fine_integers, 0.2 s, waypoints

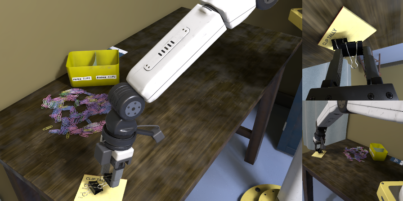R 729 265 60, 25 12 -96, -46 89 0, 31. Camera 706 707 604, -12 -78 -61, -99 15 0
72880,26469,6019,-6822,27849,916,3116

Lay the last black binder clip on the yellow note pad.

72876,26416,5608,-6832,27853,922,2132
